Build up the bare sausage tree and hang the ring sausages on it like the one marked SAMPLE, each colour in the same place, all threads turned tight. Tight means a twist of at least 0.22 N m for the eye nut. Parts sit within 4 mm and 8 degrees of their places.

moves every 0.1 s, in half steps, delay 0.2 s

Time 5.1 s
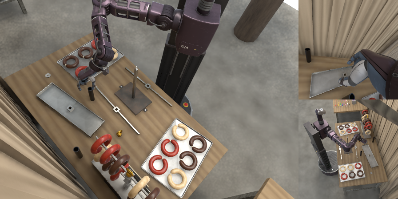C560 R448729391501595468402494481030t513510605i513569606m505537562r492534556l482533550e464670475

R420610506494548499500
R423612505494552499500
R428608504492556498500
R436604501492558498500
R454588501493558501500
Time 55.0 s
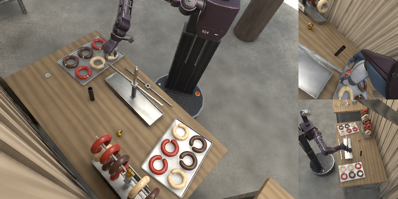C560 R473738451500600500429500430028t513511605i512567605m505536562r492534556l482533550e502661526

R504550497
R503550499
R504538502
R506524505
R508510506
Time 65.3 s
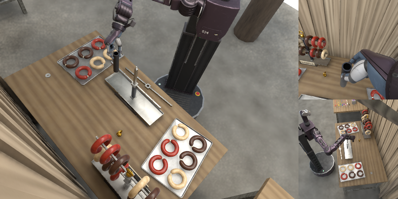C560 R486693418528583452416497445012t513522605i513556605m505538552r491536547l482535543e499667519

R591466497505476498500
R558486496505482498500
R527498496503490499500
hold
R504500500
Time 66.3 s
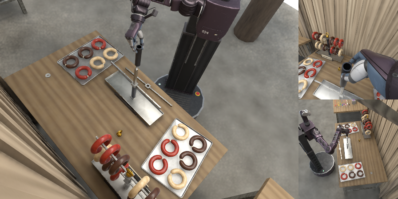C560 R509681418537585462429500430012t513522605i513556605m505538552r491536547l482535543e497668514

R503522499
R503526499
R503528499
R503528499
R503530499
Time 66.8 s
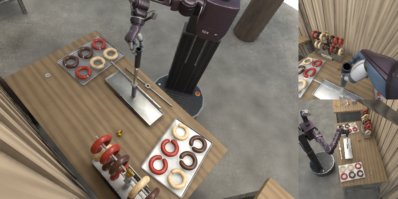C560 R509686418537585462429500430012t513522605i513556605m505538552r491536547l482535543e498668516

R502530501
R502530501
R503538499
R503548499
R503568499
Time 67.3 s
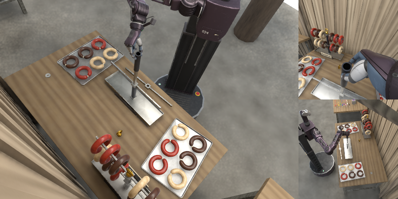C560 R509692418537585462429500430012t513522605i513556605m505538552r491536547l482535543e498667518

R503582499
R503592499
R503592499
R502580501
R504562502
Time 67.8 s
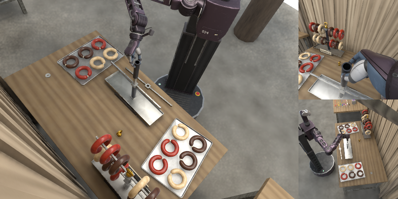C560 R509707418537585462429500430012t513522605i513556605m505538552r491536547l482535543e498667518

R504540500
R503522499t502515496i502485496
R503510499t501505499i501495499
Rt500499500i500501500
Rt500497500i500503500
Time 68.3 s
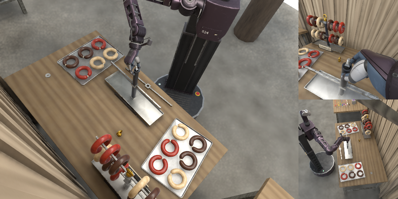C560 R509723418537585462429500430012t513523604i513557605m505538552r491536547l482535543e498669515

Rt500495500i500504500
Rt500490500i500509500m500499504r500499503l500500502
Rt500492500i500507500m500500505l500499503
Rt500495500i500504500m500500505r500498506l501498505
Rt500499500m500500505l500499503
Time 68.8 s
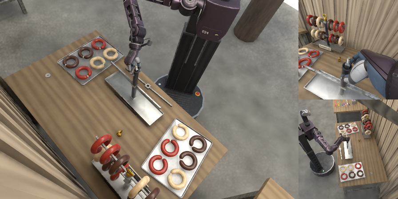C560 R509724418537585462429500430020t513517605i512563605m505537553r491536547l482535543e498669515

Rm500500505r500500503l500500503
Rr500500502l500500501
Rm500500502l501500501
Rr500500502l501500501
hold
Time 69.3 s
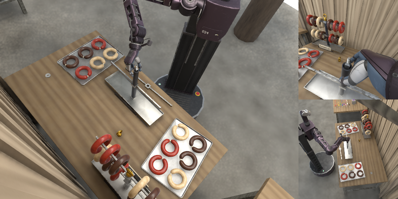C560 R509724418537585462429500430027t513512605i512567605m505537562r491534554l482533548e498669515

Rl500500501
hold
hold
hold
R501500498
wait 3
R500498500
R498498504
R489494512
R482488522501500503500e508492524
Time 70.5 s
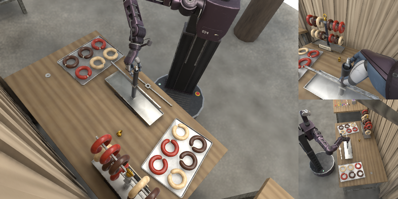C560 R509724418537585462429500430027t513512605i512567605m505537562r491534555l482533550e498669515

R473482531e512488538
R468476535
R461472545503500499500
R460472551507500499500t500497500i500503500
R475498557517502502500
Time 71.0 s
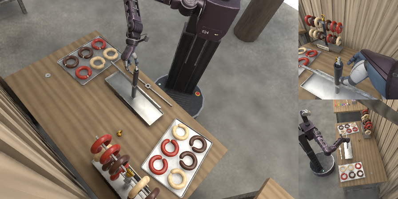C560 R504721424536585463429499430027t513512605i512567605m505537562r491534555l482533550e500667522

R498530555525502504500i500502500
R529568544528500503500
R552592527525500504500
R567604514519498503500
R570606509512498504500
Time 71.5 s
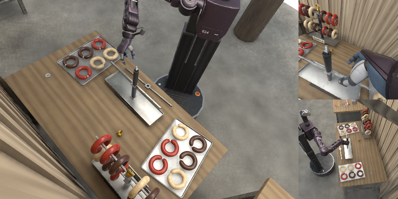C560 R500724437535590474428508431030t513510605i512569605m505537562r491534555l482533550e503661528

R572602508507498504500
R573598506505498503500
R574594504501496503500
R570590504495496504500
R563584505491494504500
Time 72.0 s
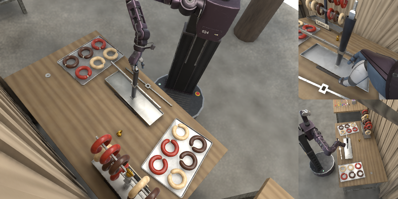C560 R516748440533593484429513431031t513510605i512569605m505537562r491534555l482533550e498670518

R554576505487494504500
R541564503484494505500
R530554502482494504500
R517534502486496502500
R511518501
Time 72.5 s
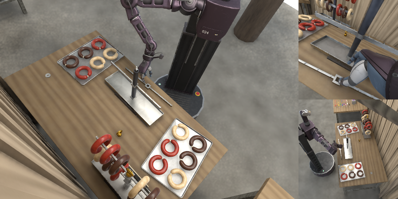C560 R529768441530593479431506427031t513510605i512569605m505537562r491534555l482533550e496683504

R504506500497500501500
hold
hold
hold
R500508500500498500500
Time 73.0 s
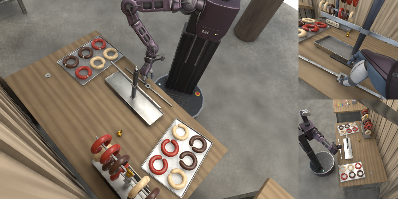C560 R532773441530592473433500426031t513510605i512569605m505537562r491534555l482533550e497687501

R502520501
R502540501
R503552499e507532470
R501556498499500502500
R501550498
R502538501
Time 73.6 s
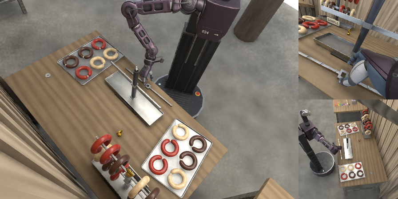C560 R532779441530591473433500425031t513510605i512569605m505537562r491534555l482533550e497691498

R502524501
R501510498
hold
hold
R502500501t500505500i500495500
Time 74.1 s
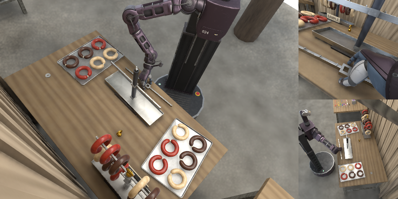C560 R532788441530591473433499425031t513510605i512569605m505537562r491534555l482533550e499697494

hold
Rt500505500i500495500
Rt500504500i500494500
Rt500504500i500494500
Rt500504500i500494500
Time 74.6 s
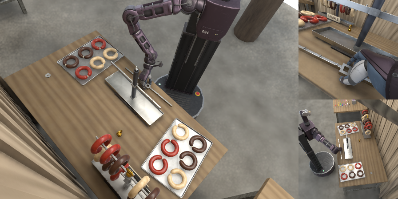C560 R532788441530592473433500426024t513514605i512565606m505537562r491534555l482533550e499697494

Rt500505500i500494500
Rt500505500i500499500
Rt499502500
Rt500514496i502484495m500500499r500500499
Rt503527490i505470488m500500497r500500497l501500498
Rt504536483i507462480
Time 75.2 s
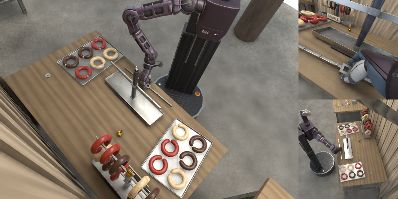C560 R532788441530592473433500425015t513520605i512558606m505537562r491534555l482533550e499697494

Ri507464481m500500497
Rt504536483i507464481m500500497r500500498l501500498
Rr500500498
Rm500500497r500500498l500500498
hold
Rm500500498r500500498l500500498
R501496498m500500498r500500498
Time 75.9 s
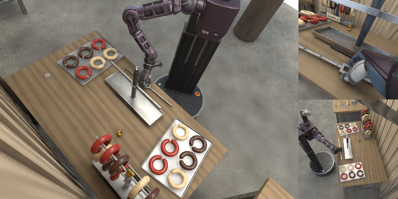C560 R532788441530592473433500426013t513521604i513557605m505537556r492534551l482533546e499697494

R501494498
R501480498
R503458499t505535483m500501499r500501499l500501499
R499436502503498499500
R492414503510494498500
R482406504515490497500
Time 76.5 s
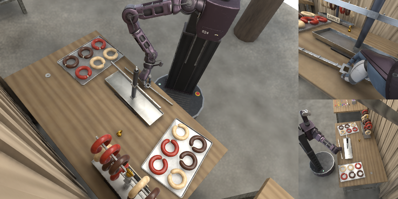C560 R532785441530592473433500425013t512521604i513557605m505537553r492534549l482533544e498695495

R477406506516488495500r500501499l500501499
R473414509516488495500
R471420508513490496500
R472424506511492497500
R470430505509492496500
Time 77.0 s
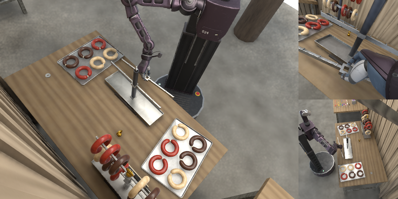C560 R527765443534593485439510422013t512521604i513557605m505538553r492535547l482535543e496678508

R470432507508494497500
R470430507508494497500
R468426506508496497500e517462542
R467424503506496496500
R464416500505496498500
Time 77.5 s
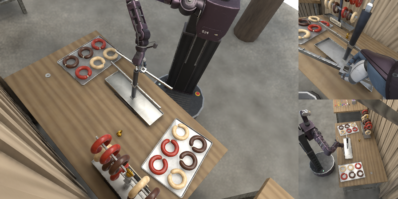C560 R520748445537593495444517419013t512522604i513557605m505538553r492535547l482535543e499667520

R464406495505496498500
R464394486
R465382475503498499500
R473380457500502500500
R482382439495506502500
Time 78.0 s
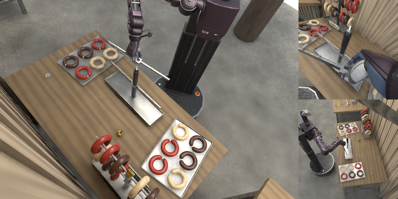C560 R511728444538592500446522419013t512522604i513557605m505538553r492535547l482535543e503659527

R494398420487510504500
R507420407479516505500
R516454412474522507500t506535483r500501499
R519490429470524510500
R516512456476520508500
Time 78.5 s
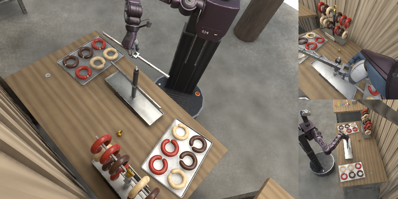C560 R506703429536593492441516420013t512522604i513557605m505538553r492535547l482535543e499663519

R513514480484512505500
R507508495492506503500
R504502500
R502500501498500499500
hold
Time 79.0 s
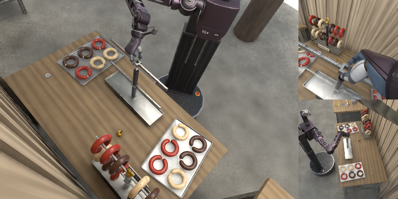C560 R509703418529592472431500428013t515521604i513557605m505538553r492536547l482535542e497666514

hold
R504500502501498503500
R504502500501496503500
R504510500503496504500
R503516499501496503500
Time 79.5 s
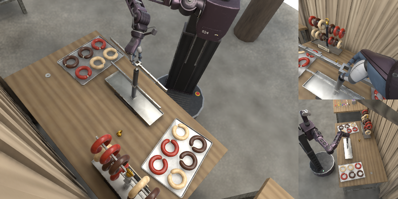C560 R509704418529591472431500428013t515521604i513557605m505538553r492536547l482535542e497666514

R502524501
R502526501
R502526501
R502524501
R502524501
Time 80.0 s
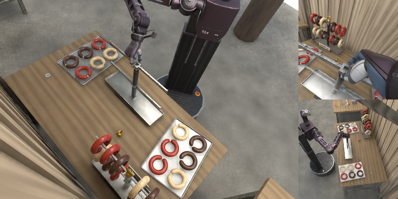C560 R509709418528592473433499426013t515521604i513557605m505538553r492536547l482535542e497666514

R504524500
R504518500
R504516500t502527489i505471487
R504508500t500510498i501489498
R504502500t500499500i500501500
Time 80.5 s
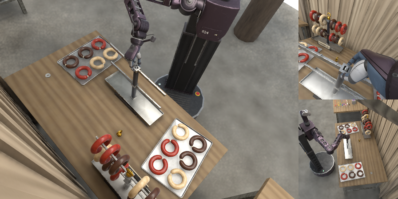C560 R509715418528592473433499426013t515522604i513557605m505538553r492536547l482535542e497667513

Rt500497500i500503500
Rt501495500i501504500
Rt500489500i501509500m500499504r500499503l500499503
Rt499492500i500509500m500500505
Rt499496500i500504500m500500505r500498506l501498505
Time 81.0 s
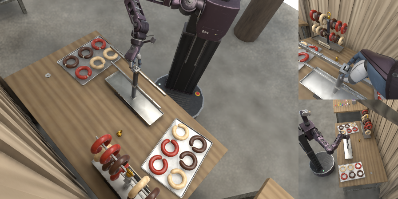C560 R509716418528592473433499426018t514519604i512561606m505538553r492536547l482535542e497667513

Rt499500500m500500505r500499503l500499502
Rt499501500i500498500m500499504
Rm500499503r500500502l500500501
Rm500500502
Rr500500503l501500503
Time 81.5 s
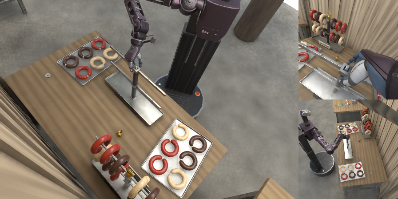C560 R509716418528592473433499426028t513511605i513567606m505537560r492534552l482533547e497667513

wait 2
R502498501
R499494502
R494486508
R486478515
R476468524502502501500e509482534
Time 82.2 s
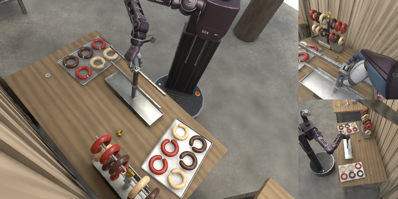C560 R509716419528592473433499426028t513512604i513567606m505537562r492534555l482533550e497667514

R468462531
R459456540
R451454547503500504500
R439452558510502512500
R429456567518504518500
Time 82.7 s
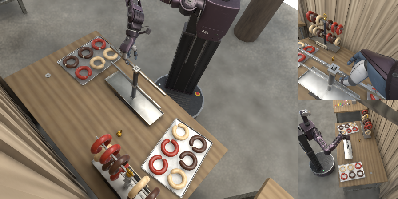C560 R501708426527592474432499427028t513512604i513567606m505537562r492534555l482533550e500662521

R416470576524504524500
R412486579527504525500
R414504575528506528500
R428516562527506527500e510488512
R455516540519504519500
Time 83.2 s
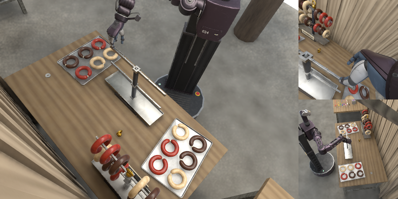C560 R482701444511599489430500428028t513512604i513567606m505537562r492534555l482533550e506654531

R477512519512502511500
hold
hold
hold
hold
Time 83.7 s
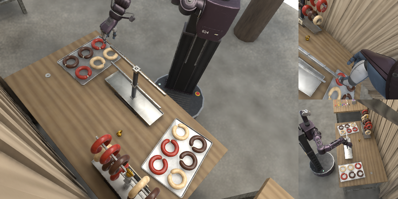C560 R473703451500600500429500430028t513512604i513567606m505537562r492534555l482533550e507652533

hold
R502504496
R502510496
R502526496
R502540496
R502552496
R499552497
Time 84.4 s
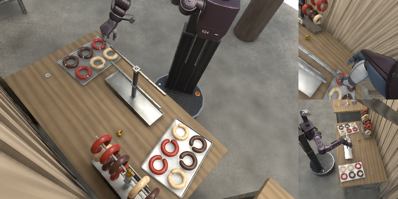C560 R473707451500600500429500430028t513512604i513567606m505537562r492534555l482533550e507652532

R497542496
R496526494
R496510491
R496502491
R496500494
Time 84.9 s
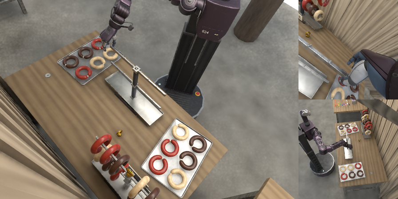C560 R472716450500600500429500430028t513512604i513567606m505537562r492534555l482533550e505654530

hold
R501498498
R501498498
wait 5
R502500496
hold
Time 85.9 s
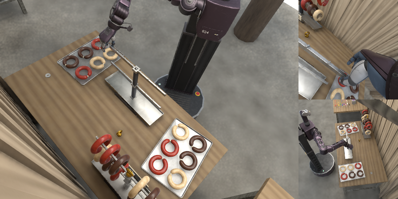C560 R471716449500600500429500430028t513512604i513567606m505537562r492534555l482533550e505655529

hold
R501498498
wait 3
R504500502
R505496503
R509482505
R511464505
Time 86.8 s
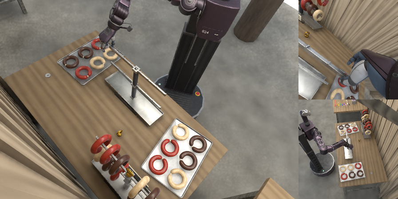C560 R471716449500600500429500430028t513512604i513567606m505537562r492534555l482533550e504655529

R509444505
R505436503
R504450500
R503472499
hold
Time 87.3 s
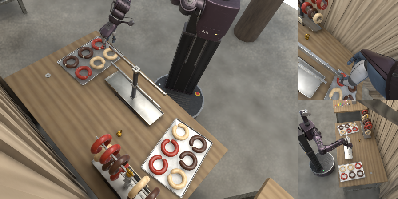C560 R472707450500600500429500430028t513512604i513567606m505537562r492534555l482533550e506652531

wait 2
Ri500501500
Rt500498500i500504500
Rt500491501i500511501
Rt500483500i500517499
Rt500481499i500517498
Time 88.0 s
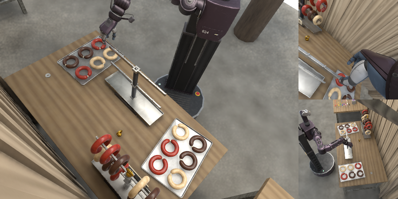C560 R472704450500600500429500430028t513512604i513567606m505537562r492534555l482533550e507652532

Rt500486498
hold
hold
hold
R501498498501502503500t500505501i500495501
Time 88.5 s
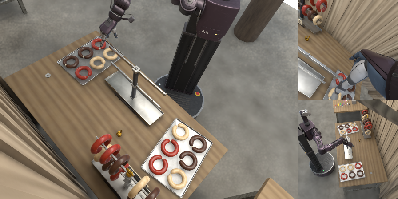C560 R472704450500600500429500430060t513490603i513589604m505537562r492534555l482533550e507652532

R497498501503506504500t500510499i500489497
R485498512505518507500t500514494i500489494
R468504526508528511500t500513488i500487486
R453518548509536514500t500511488i500490489
R448536566510538512500t500504499i500497500
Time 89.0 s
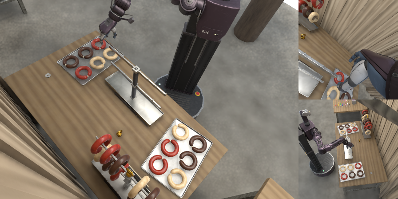C560 R470704452497600502424499435041t513502601i513576600m505537562r492534555l482533550e507651531

R458560577507534508500t500511498i501490498m500500498r500500498l500500499
R474576577504528506500t500502499i500499499m500499500r500499500l500499500
R492582568501522503500t501510496i502490495m500500499r500500499l500500499e507512517
R503576555499520502500t500497497i500504499m500500501r500500501l500500501
R507554535500514500500
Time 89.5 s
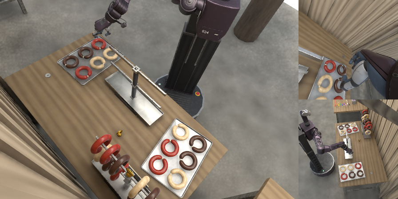C560 R460716468491599509409496458024t513514593i513564592m505536562r492534554l482533549e509650533

R505528516500508500500
hold
R503502499
hold
hold
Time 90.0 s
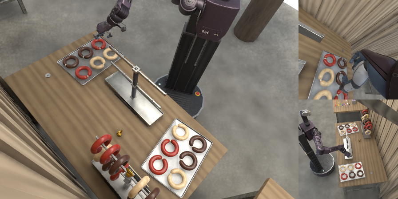C560 R461726475492599509406496466028t513511590i513567592m505537562r492534555l482533550e509652535

B500498501
B501493503
B501485507
B501476512
B501467516
B502460519
B503455521
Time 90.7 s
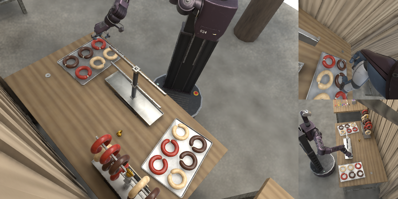C560 R456725473492599509407496464028t513511590i513567592m505537562r492534555l482533550e503652534

B503451523
B503446525
B504443527
B504442528
B504442528
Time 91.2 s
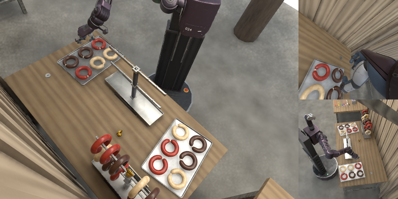C560 R435726464491599509410496456028t513511590i513567592m505537562r492534555l482533550e477652529

B503444527
B504445526
B503449525
B503453523
B502459520
